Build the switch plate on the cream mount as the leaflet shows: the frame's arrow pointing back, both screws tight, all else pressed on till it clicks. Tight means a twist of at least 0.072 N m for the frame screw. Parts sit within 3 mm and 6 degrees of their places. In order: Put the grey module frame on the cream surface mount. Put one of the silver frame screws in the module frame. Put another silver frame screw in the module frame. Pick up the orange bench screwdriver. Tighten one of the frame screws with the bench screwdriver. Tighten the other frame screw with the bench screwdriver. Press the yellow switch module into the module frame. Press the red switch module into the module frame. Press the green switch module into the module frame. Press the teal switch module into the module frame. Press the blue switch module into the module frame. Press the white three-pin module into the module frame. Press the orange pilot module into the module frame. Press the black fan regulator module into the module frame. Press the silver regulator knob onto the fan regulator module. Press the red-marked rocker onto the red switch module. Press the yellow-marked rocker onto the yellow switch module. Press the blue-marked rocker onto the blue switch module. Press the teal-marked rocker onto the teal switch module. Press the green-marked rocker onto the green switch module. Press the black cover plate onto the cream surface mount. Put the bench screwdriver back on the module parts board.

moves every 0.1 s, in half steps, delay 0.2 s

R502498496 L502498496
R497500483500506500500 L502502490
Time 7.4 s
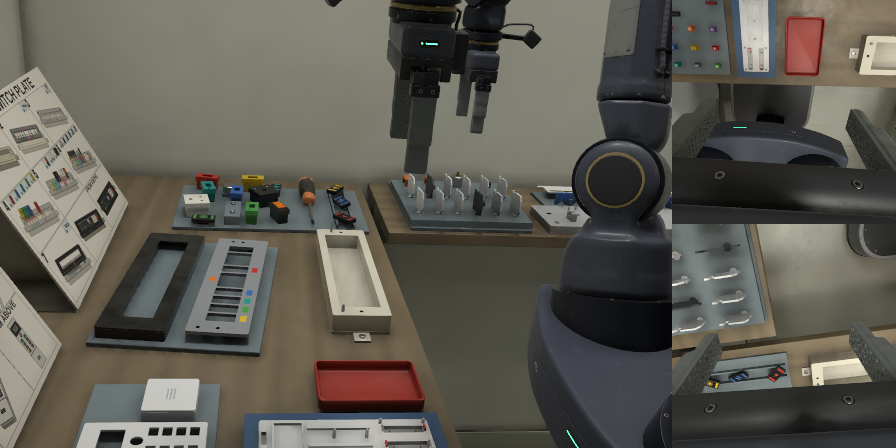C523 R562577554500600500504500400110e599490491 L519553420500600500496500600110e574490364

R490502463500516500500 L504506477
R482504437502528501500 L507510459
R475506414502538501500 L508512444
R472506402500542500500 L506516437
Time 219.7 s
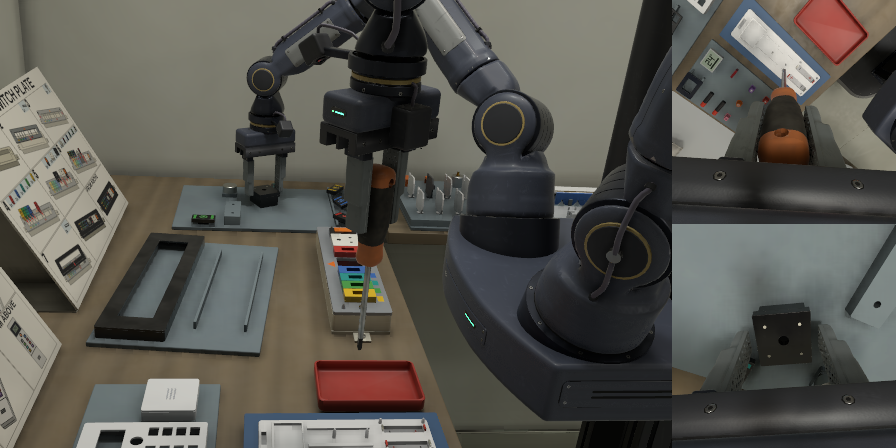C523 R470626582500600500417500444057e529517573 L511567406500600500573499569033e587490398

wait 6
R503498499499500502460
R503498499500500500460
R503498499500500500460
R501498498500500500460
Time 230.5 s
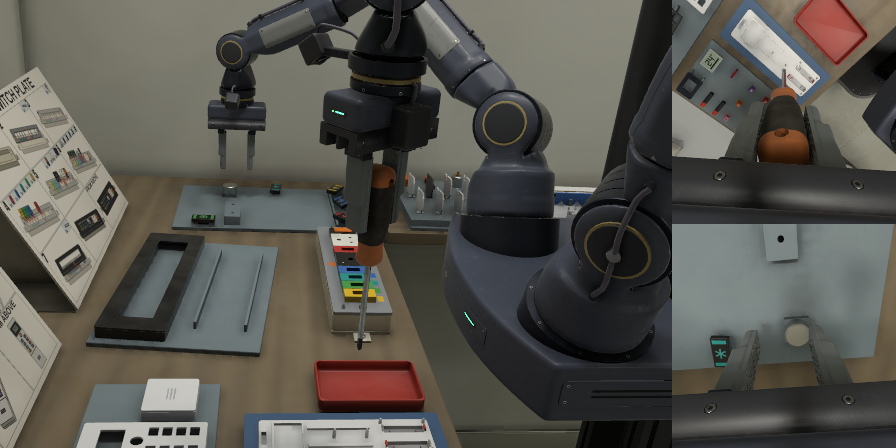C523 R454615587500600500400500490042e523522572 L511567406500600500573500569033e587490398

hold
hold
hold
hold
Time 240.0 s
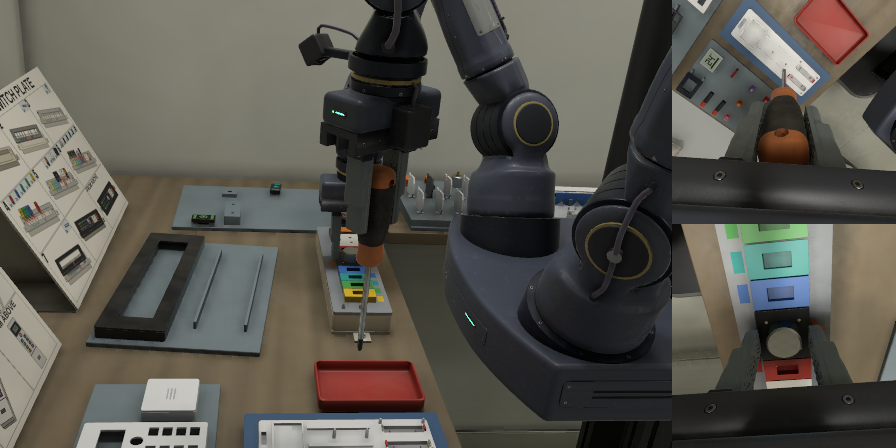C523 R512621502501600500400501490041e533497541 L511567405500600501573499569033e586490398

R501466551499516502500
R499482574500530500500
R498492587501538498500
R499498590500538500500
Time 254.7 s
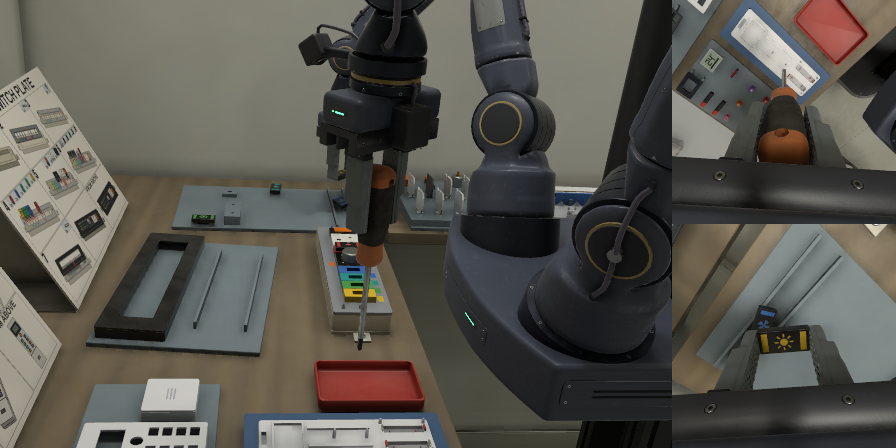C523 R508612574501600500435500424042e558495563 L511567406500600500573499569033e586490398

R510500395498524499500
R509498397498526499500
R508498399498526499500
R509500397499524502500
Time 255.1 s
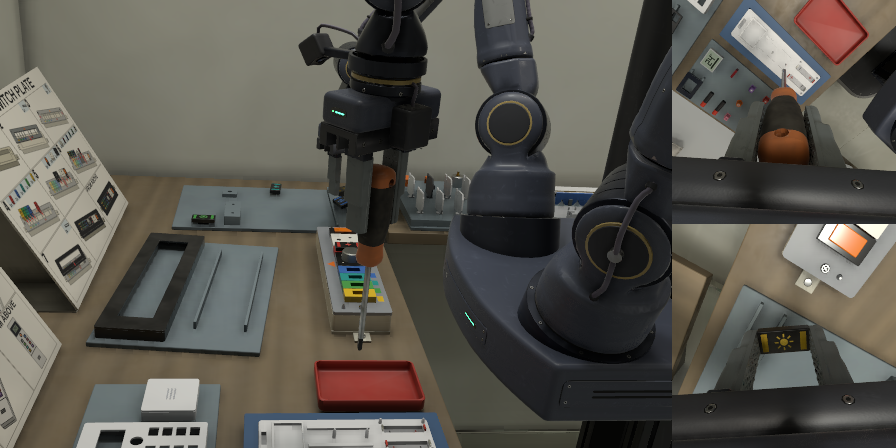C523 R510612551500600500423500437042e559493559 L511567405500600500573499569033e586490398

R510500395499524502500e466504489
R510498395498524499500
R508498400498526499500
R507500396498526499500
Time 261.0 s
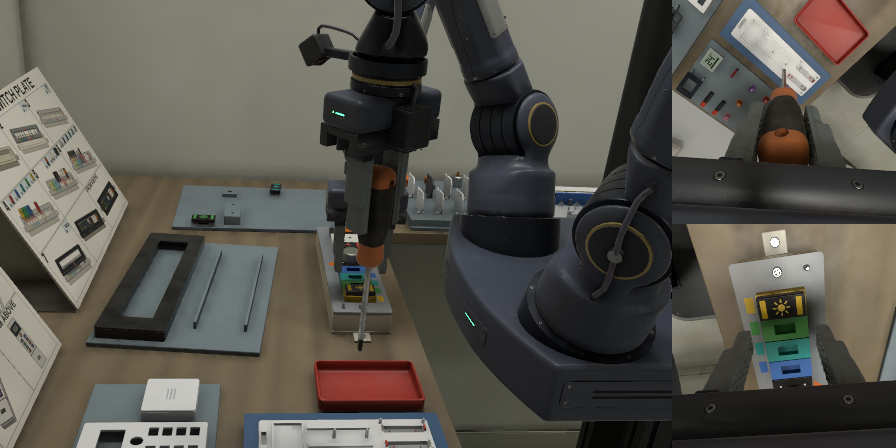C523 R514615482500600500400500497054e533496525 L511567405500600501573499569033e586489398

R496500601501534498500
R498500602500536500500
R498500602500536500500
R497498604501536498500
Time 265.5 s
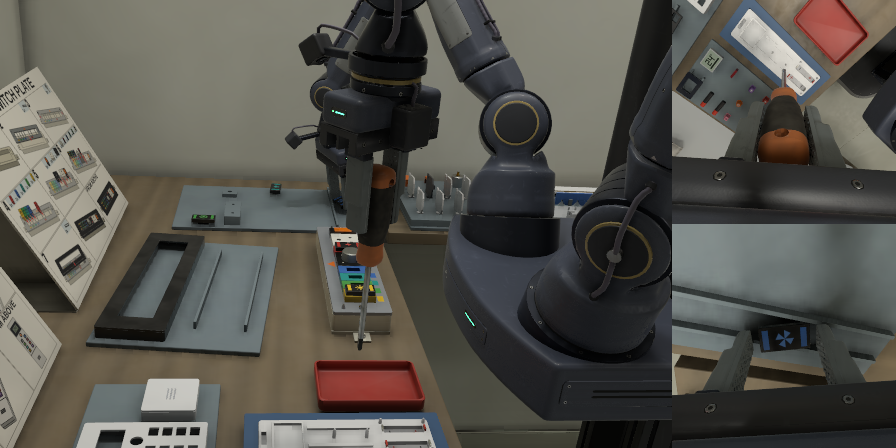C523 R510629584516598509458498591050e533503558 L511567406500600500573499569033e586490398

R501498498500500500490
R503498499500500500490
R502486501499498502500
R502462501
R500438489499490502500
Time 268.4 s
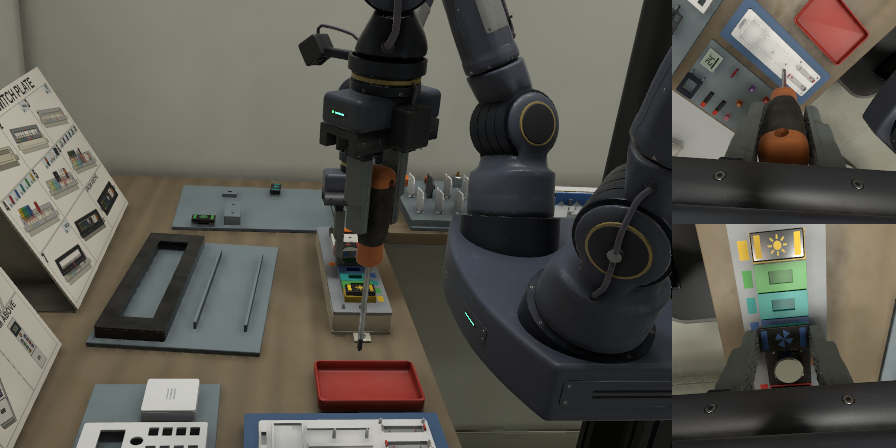C523 R513616493501599488400500491042e538494537 L511567405500600501573499569033e586489398

hold
R499500502
hold
R501500503
hold
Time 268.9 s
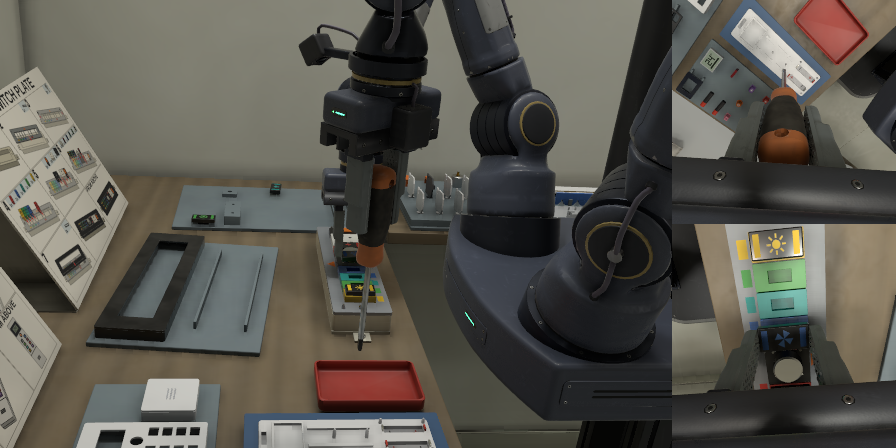C523 R513616493501599488400500491042e538494537 L511567405500600501573499569033e586489398

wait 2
R502504501
R502508501
R502510501
R502510501
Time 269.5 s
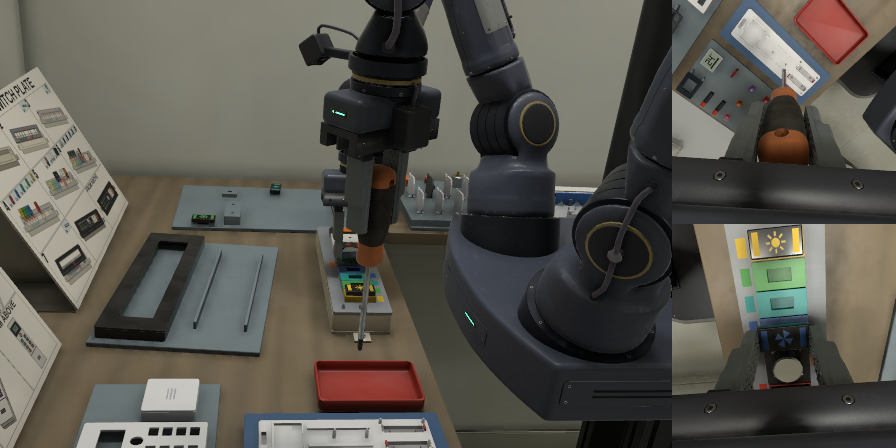C523 R513617493501599488400500491042e537494537 L511567405500600501573499569033e586489398

R502510501
R502510501
R502510501
R502508501
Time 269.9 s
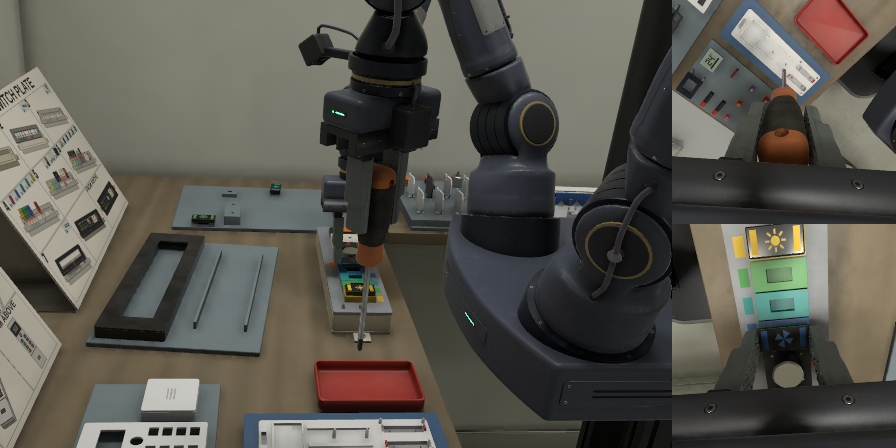C523 R513619493501599488400500491042e535495536 L511567405500600501573499569033e586489398

R502508501
R504510502
R504512502
R504516502
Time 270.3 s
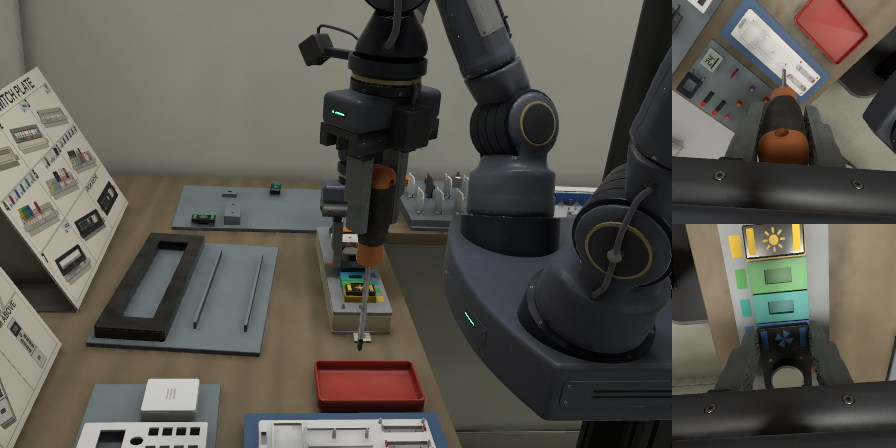C523 R513621493501599488400500491042e534496535 L511567405500600501573499569033e586489398

R502498501500500500500
hold
hold
R504500502501500498500
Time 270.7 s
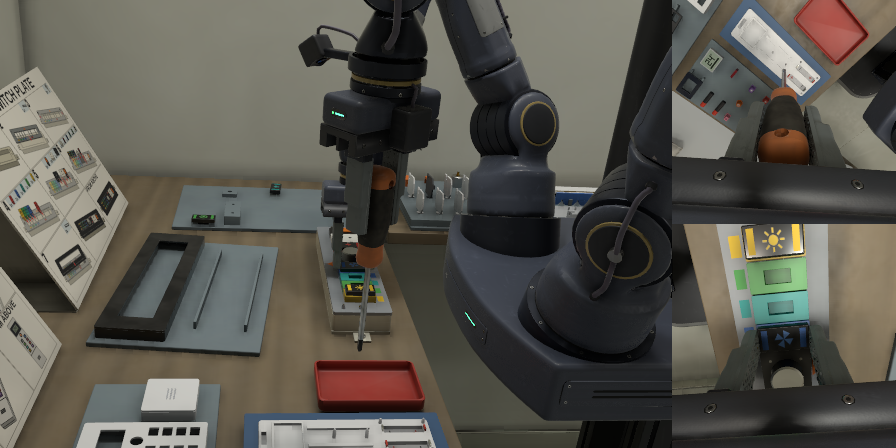C523 R513621493500599487400499491042e534496535 L511567405500600501573499569033e586489398

hold
hold
R502498501
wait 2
R502498501500500500514
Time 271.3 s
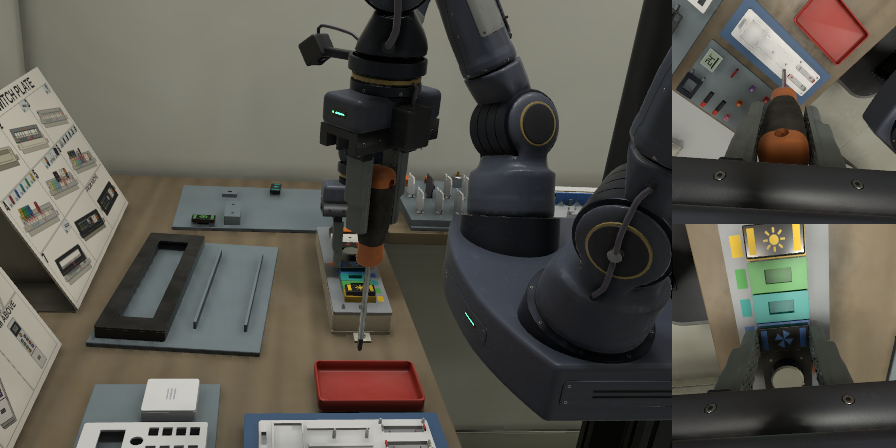C523 R513621493501599488400500491042e534496535 L511567405500600501573499569033e586489398

R502498501500500500509
hold
hold
hold
hold
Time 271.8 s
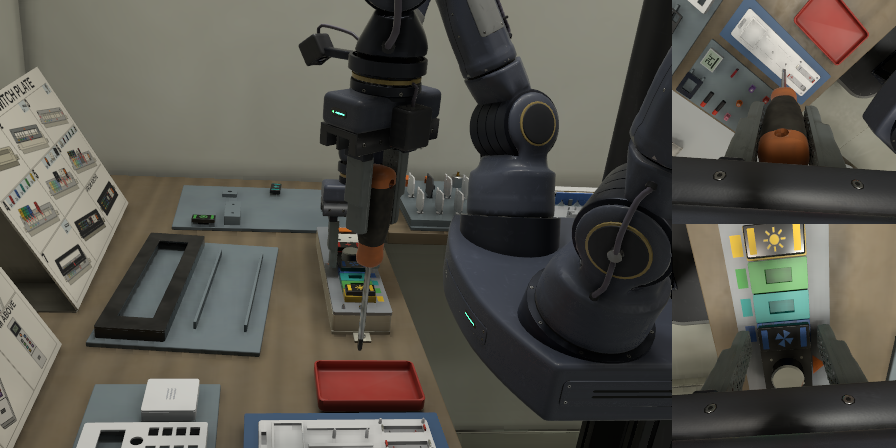C523 R513621493501599488400500491056e534496535 L511567405500600501573499569033e586489398

R502500501502500501500
R502500501506500501500
R502500501513500501500
R502500501517500501500
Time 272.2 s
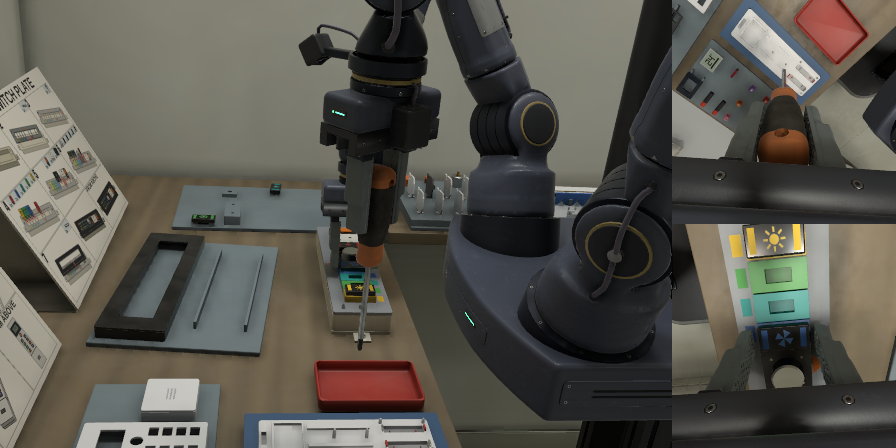C523 R513621493501599489400500491051e534496534 L511567405500600501573499569033e586489398

R500500500516500503500
hold
hold
hold
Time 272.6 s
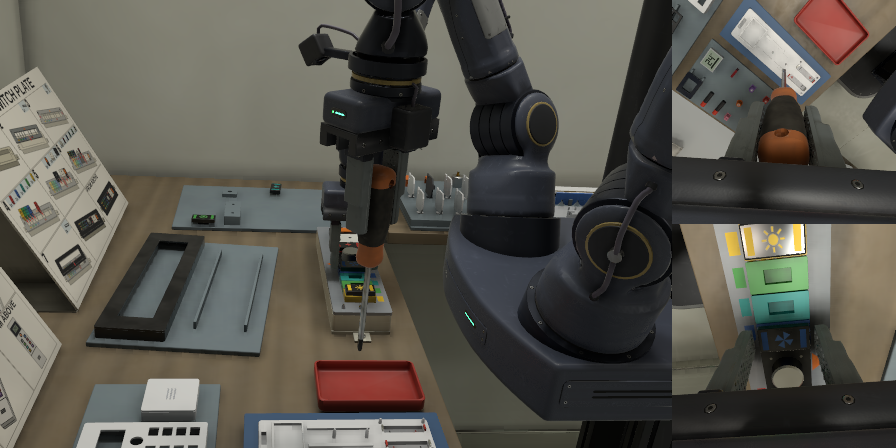C523 R513621493500600499400499491051e534495527 L511567405500600501573499569033e586489398

R501498503500500500460
R502498501501500498460
R502498501500500500460
hold
R502500501500500500460
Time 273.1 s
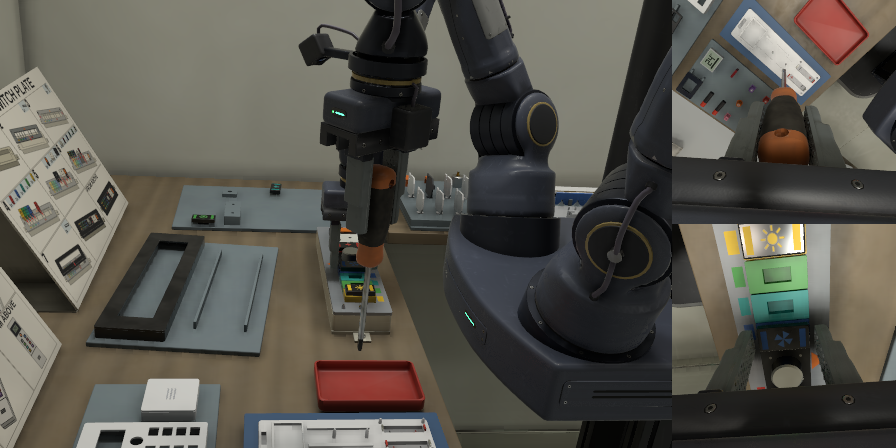C523 R513621493500600500400500491051e534495527 L511567405500600501573499569033e586489398

R502500501500500500490
R502500501500500500490
R502500501500500500490
hold
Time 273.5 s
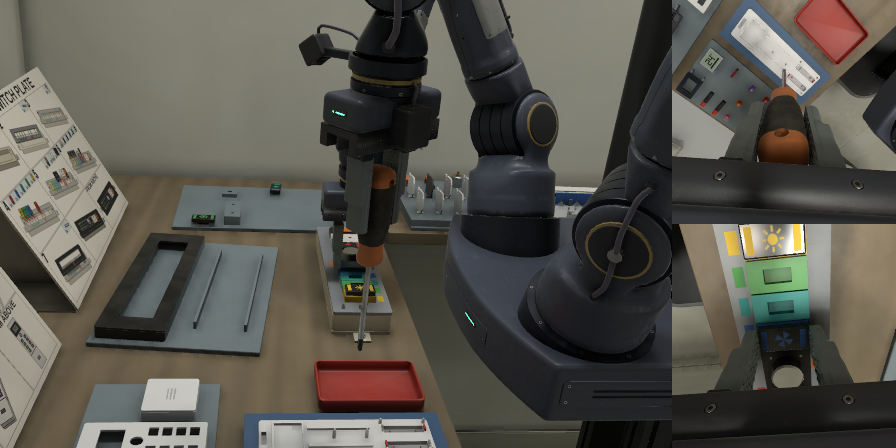C523 R513621493500600500400500491042e534495527 L511567405500600501573499569033e586489398

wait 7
R502504501
R502510501
R502512501
R502516501
R502500501
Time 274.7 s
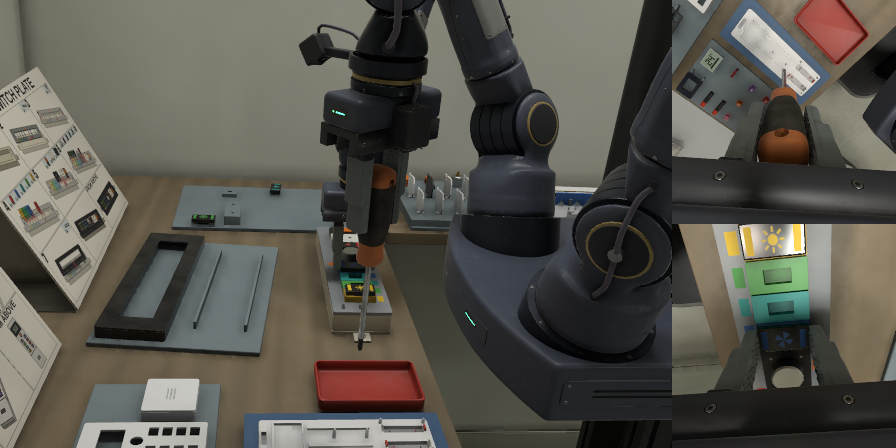C523 R513621493500600500400500491042e534495526 L511567405500600501573499569033e586489398

hold
hold
hold
hold
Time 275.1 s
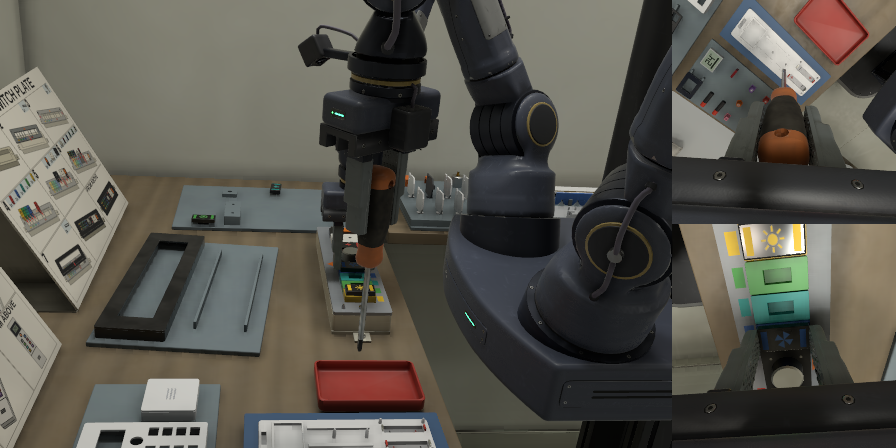C523 R513621493500600500400500491042e534495527 L511567405500600501573499569033e586489398

hold
R502498501
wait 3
R502500501502500501514
R502500501502500501512
hold
hold
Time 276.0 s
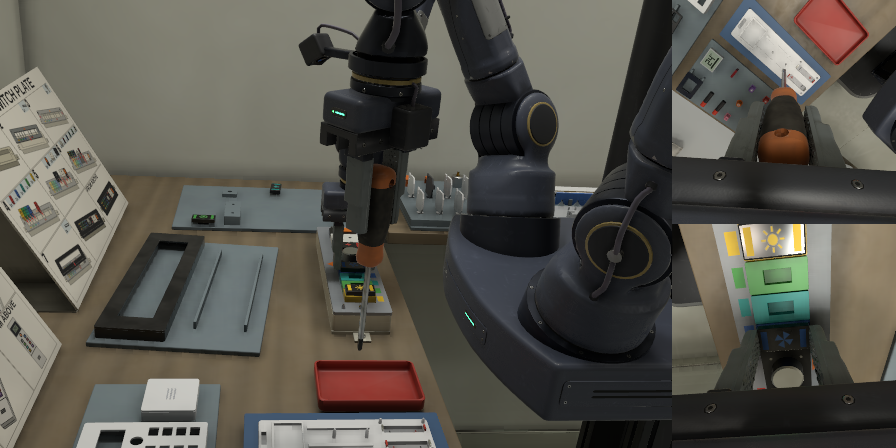C523 R513621493500600500400500491042e534495526 L511567405500600501573499569033e586489398

hold
hold
R501496503
R500478511
R494460524500498500500
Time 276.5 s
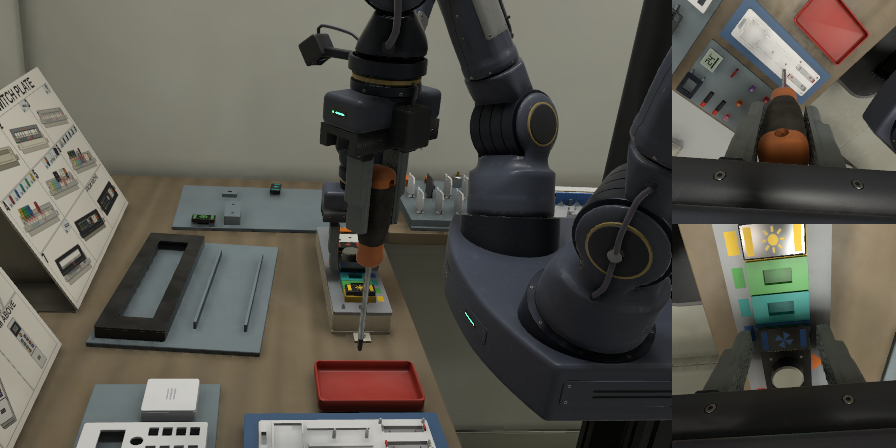C523 R513622493500600501400500491054e534495526 L511567405500600501573499569033e586489398

R484464550498486499500
R473478574498472499500
R469490587500464500500
R469496587502462501500
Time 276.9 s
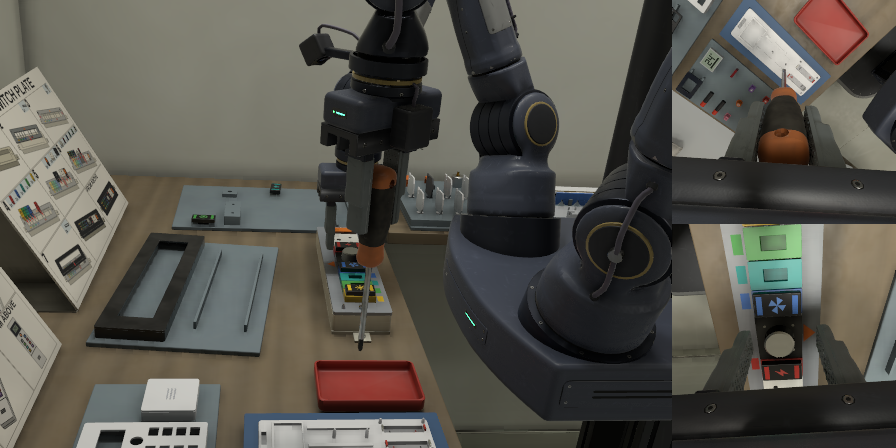C523 R510615501500600500401500484054e539493534 L511567405500600501573499569033e586489398

R469500587502462501500
R469500589500462500500
R469498587500462500500
R469498587502462501500
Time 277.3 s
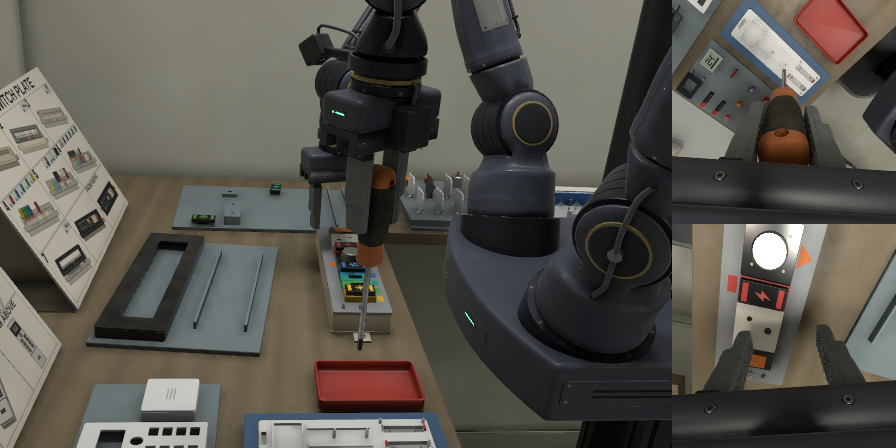C523 R503615520500600500410500457054e543494546 L511567405500600501573499569033e586489398

R469498587502462501500
R469500587500462500500
R469500589500462500500
R469498587502462501500
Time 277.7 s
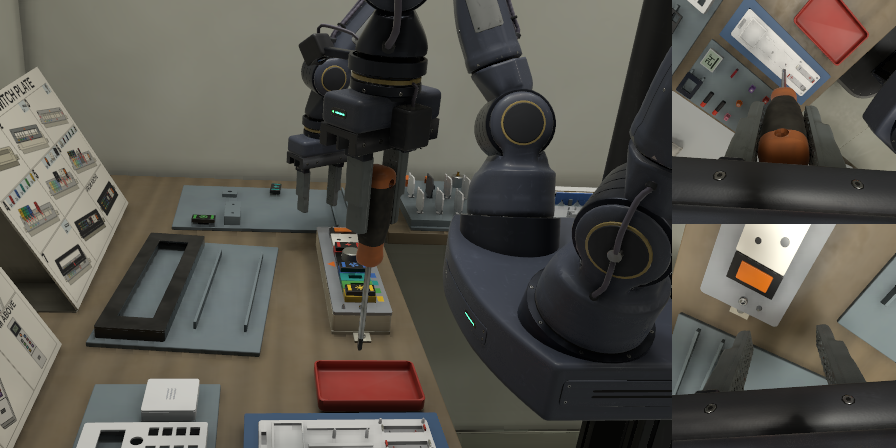C523 R496614539500600500425500434054e544495553 L511567405500600501573499569033e586489398

R469498587502462501500
R469498587500462500500
R469500587500462500500
R469500587502462501500e490524537
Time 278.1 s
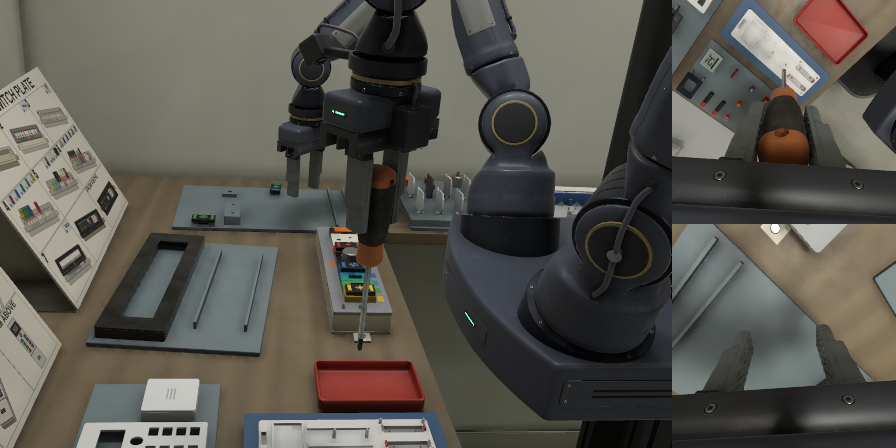C523 R489614558500600500446500416054e544498559 L511567405500600501573499569033e586489398

R469498587502462501500e490526537
R469498589500462500500
R468498586499464502500
R470500585501464503500
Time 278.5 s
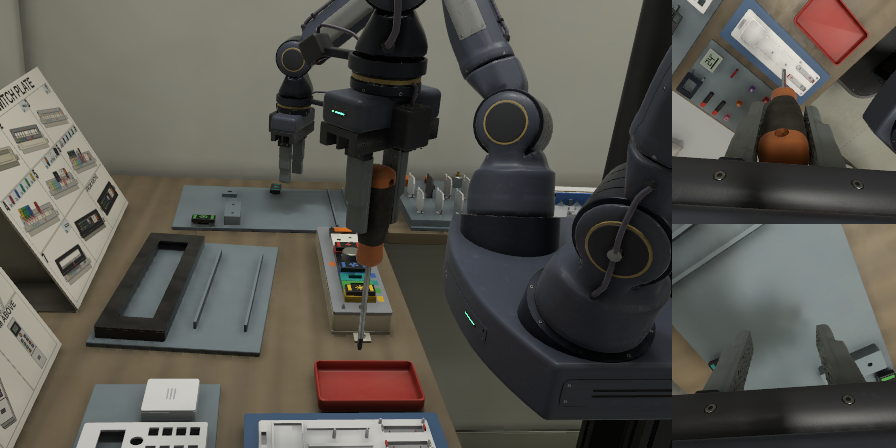C523 R483614577500600500472500404054e541503567 L511567406500600501573499569033e586489398

R474506576502468501500
R478512564500474500500
R484522545500486500500
R492528523502496501500
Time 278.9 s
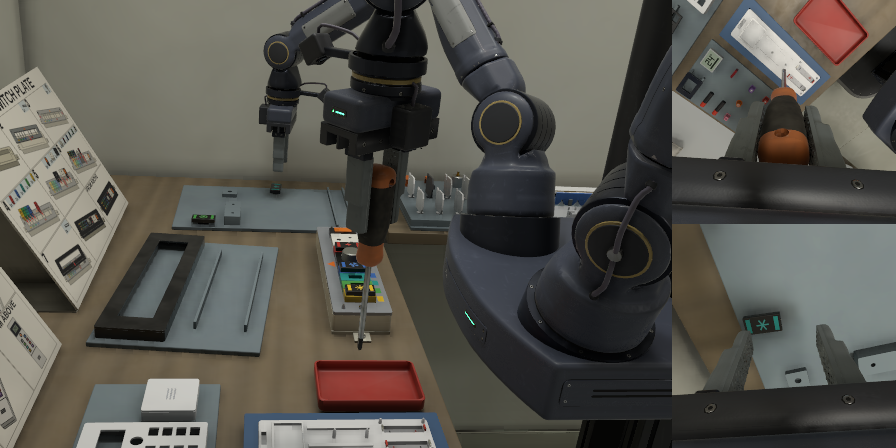C523 R476615594500600500496500400054e538510574 L511567406500600501573499569033e586489398

R499518506
hold
R503498499
hold
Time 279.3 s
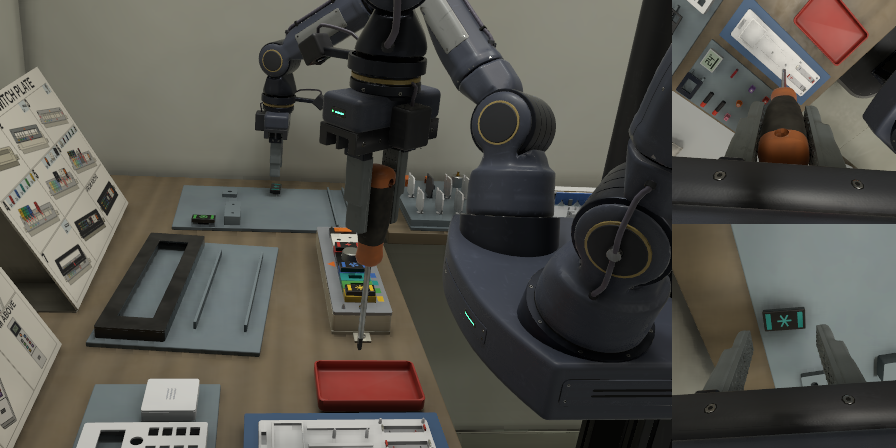C523 R474620599500600500500500400054e534516577 L511567406500600500573499569033e586489398

hold
hold
R501498498
R502498496
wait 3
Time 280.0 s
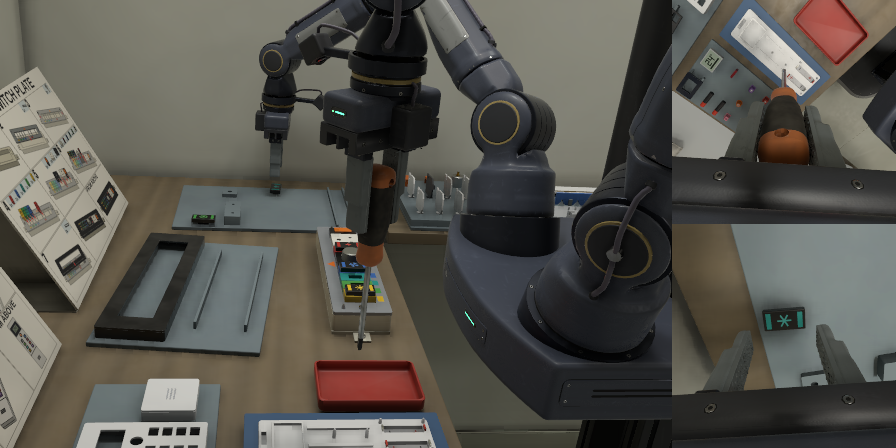C523 R474620599500600500500500400054e535515577 L511567406500600500573499569033e586489398

R503512499
R503526499
R503536499
R503534499
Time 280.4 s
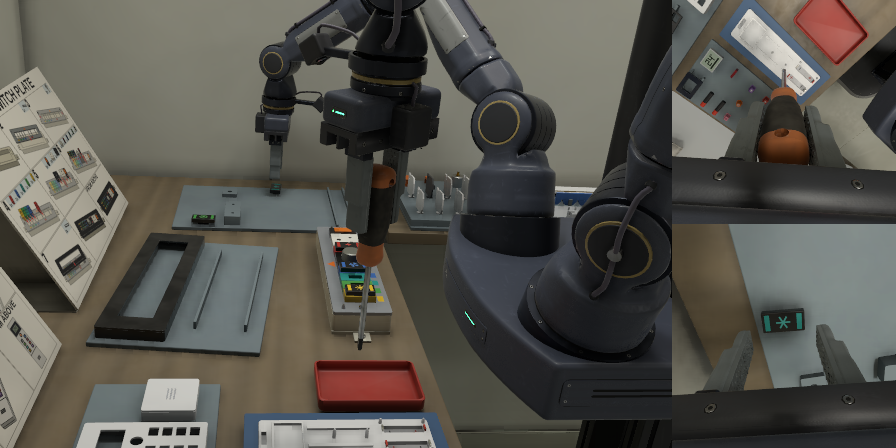C523 R474622598500600500500500400054e534516577 L511567406500600500573499569033e586489398

R503530499
R503520499
R503510499
hold
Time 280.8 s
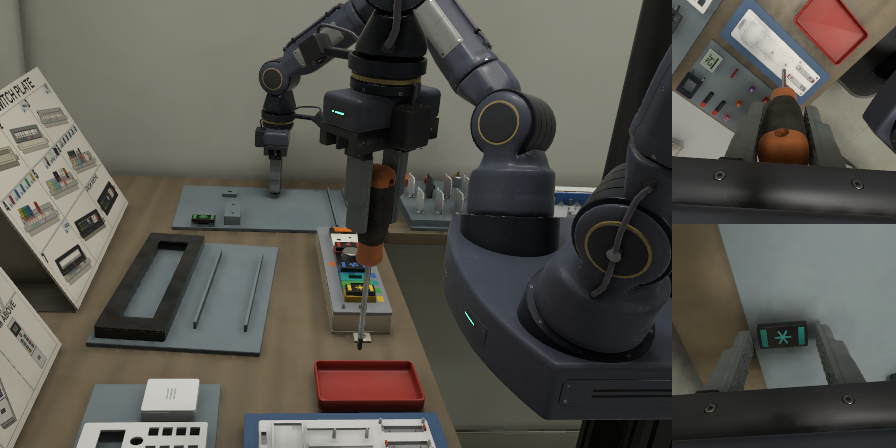C523 R474629598500600500500500400054e532519579 L511567406500600500573499569033e586489398

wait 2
R500498500500500500460
R500498500500500500460
R503498499500500500460
hold
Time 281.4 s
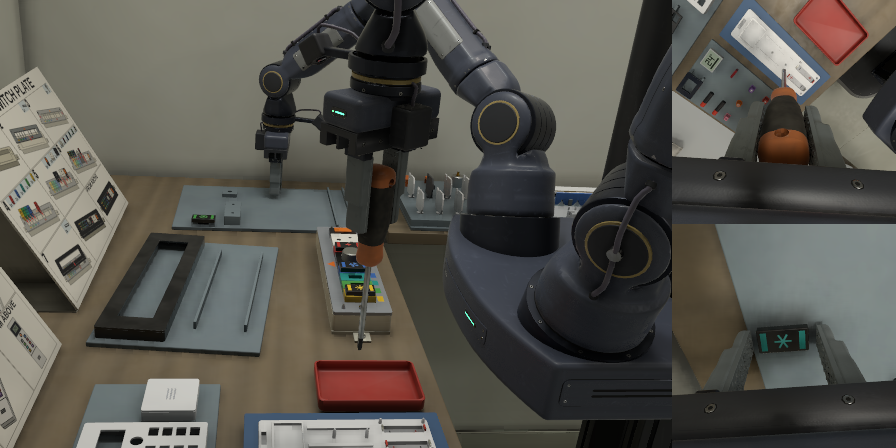C523 R475630598500600500500500400054e531520579 L511567406500600500573499569033e586489398

R503498499500500500460
R501498498500500500490
R501498498500500500490
R501498498500500500490
R503484499
R502460501
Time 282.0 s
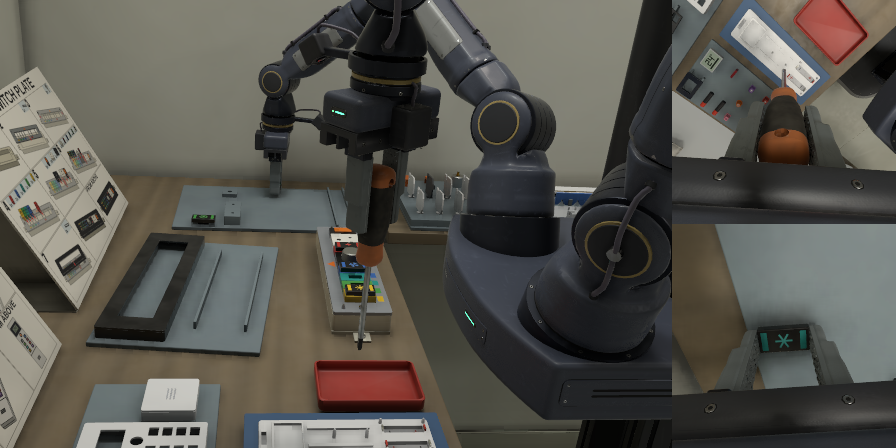C523 R475630598500600500500500400042e531520579 L511567406500600500573499569033e586489398

R504436491500510500500
R510418474500524500500
R521426448500534500500
R531454422500538500500
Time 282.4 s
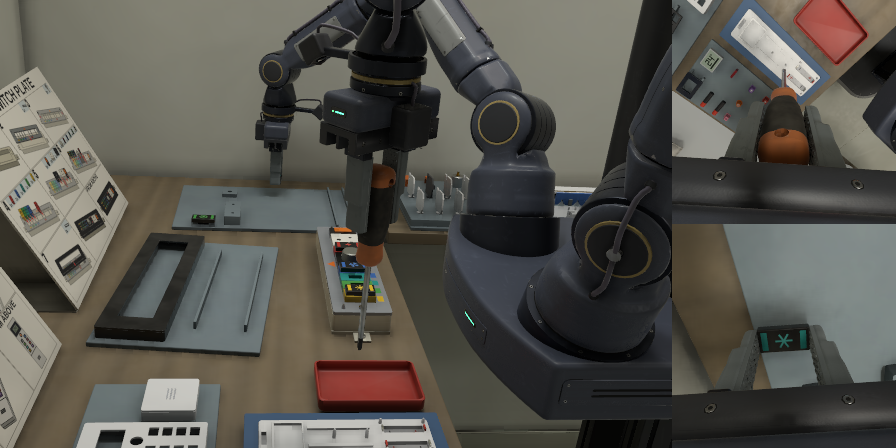C523 R475625598500600500499500400042e533516577 L511567406500600500573499569033e586489398

R536482406500536500500
R537494398500536500500
R537498398498538499500
R536498400498538499500
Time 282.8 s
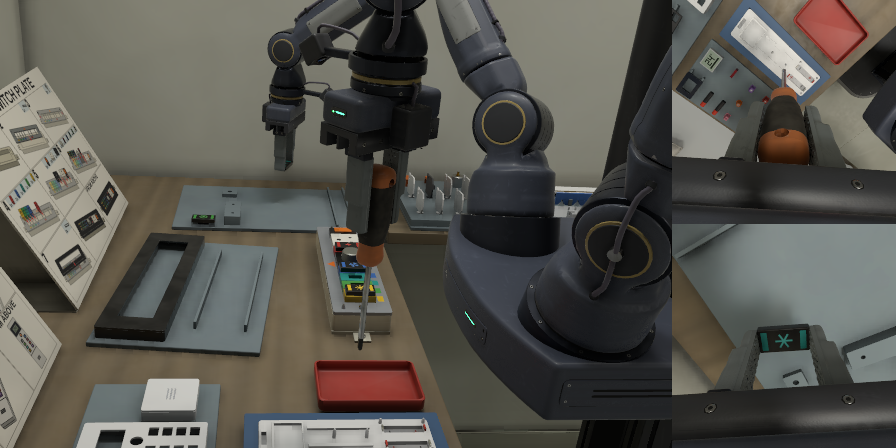C523 R480612583500600500472500404042e540505568 L511567406500600500573499569033e586489398

R537498398500538500500e517478472
R538498396500538500500
R539498399500538500500
R536498400498536499500
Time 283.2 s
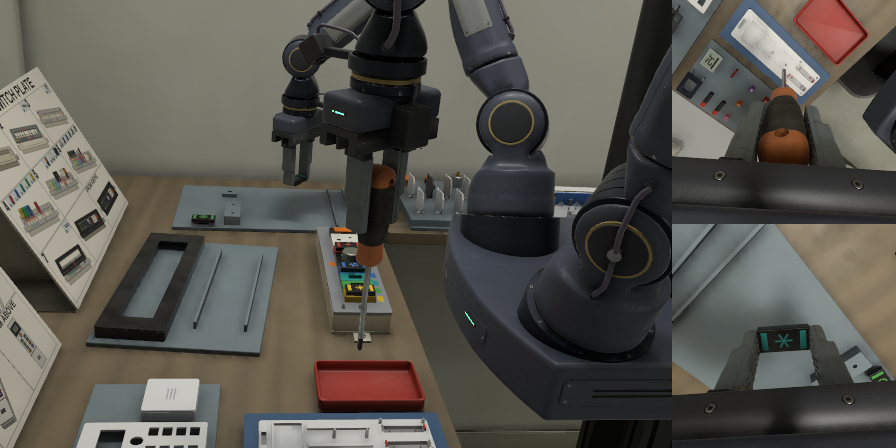C523 R487612561500600500446500416042e544499561 L511567405500600500573499569033e586489398

R536498400498536499500
R537500403500538500500
R537500398500538500500
R536498400498536499500
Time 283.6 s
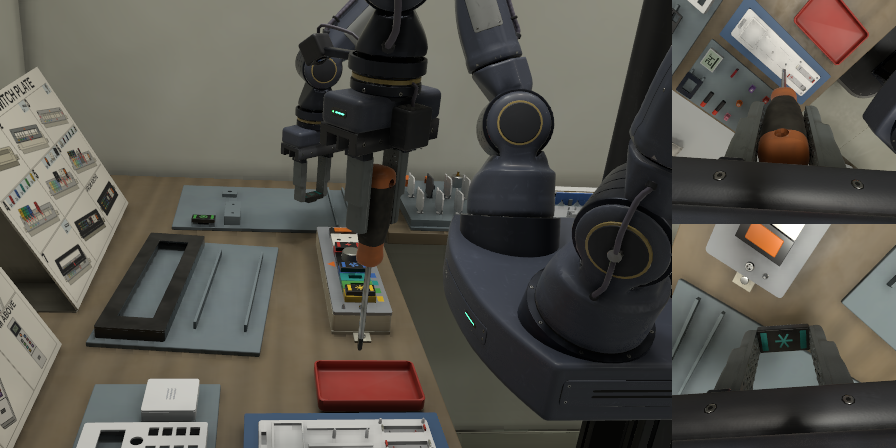C523 R495612540500600500426500433042e545496555 L511567405500600500573499569033e586489398

R538498401498538499500
R537500403499538502500
R535500402499538502500
R536500400498538499500
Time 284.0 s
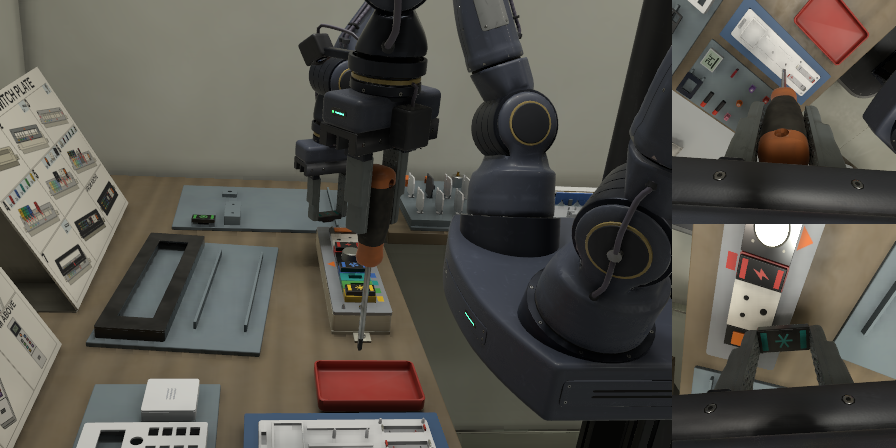C523 R503612518500600500410501456042e544494547 L511567405500600500573499569033e586489398

R534500406498534499500e479500449
R532504415498528499500
R524512436498518499500
R517522457
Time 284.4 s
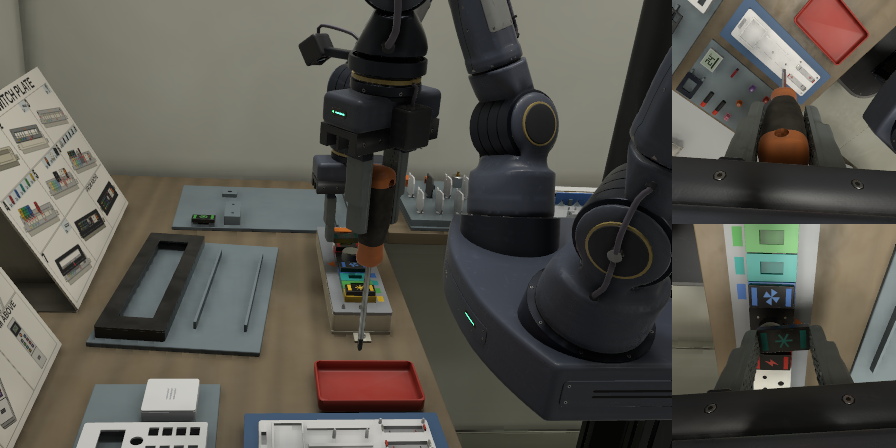C523 R510612497500600501402500482042e540493535 L511567405500600500573499569033e586489398

R509520480
R505510494
hold
hold
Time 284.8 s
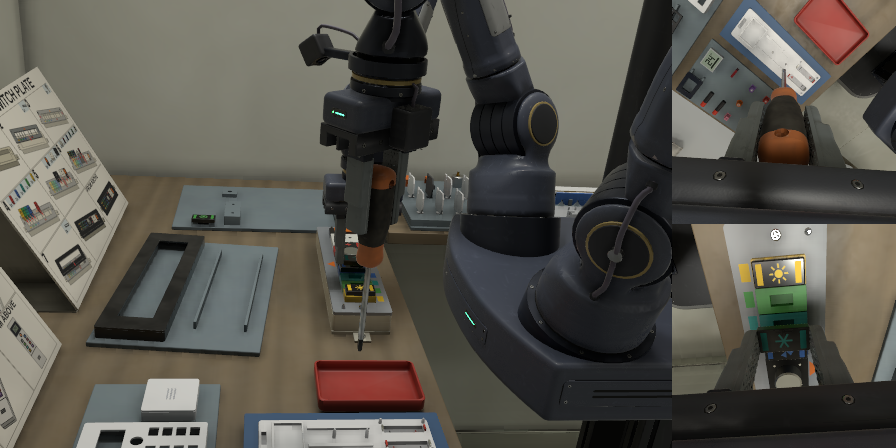C523 R513616487501600500401501490042e536494526 L511567405500600501573499569033e586489398

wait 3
R501500503
hold
R501500503
hold
hold
